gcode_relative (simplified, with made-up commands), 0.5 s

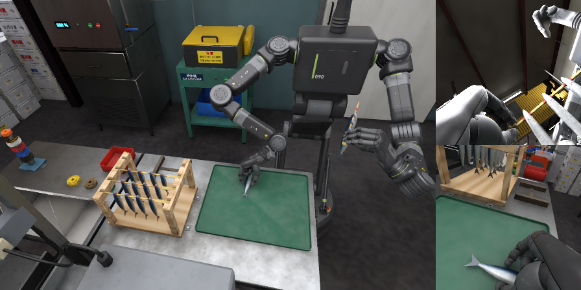R 442 -290 19, 43 -3 -90, -6 -100 0, 16, tips 16 26 124, 16 68 126, 6 45 64, -10 41 57, -22 41 52. L 452 26 331, -38 -91 -18, 19 11 -97, 0, tips 16 -39 124, 22 -53 126, 5 -51 125, -13 -48 121, -27 -49 109. Base. Camera 1118 -204 876, -70 -21 -68, -23 97 -7

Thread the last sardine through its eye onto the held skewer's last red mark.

T1 G91 G1 X-0.2 Y0.2 Z7.0 A0.0 B0.0 C0.0 S19.8
T1 M100 (thumb) 0.0 -1.1 0.0
T1 M100 (index) -1.0 0.1 -0.1
T1 M100 (middle) 0.0 -0.5 7.2
T1 M100 (ring) -0.7 0.5 4.2
T1 M100 (little) 0.8 -0.8 3.2
T2 G91 G1 X0.0 Y0.0 Z0.0 A0.0 B0.0 C0.0 S0.2
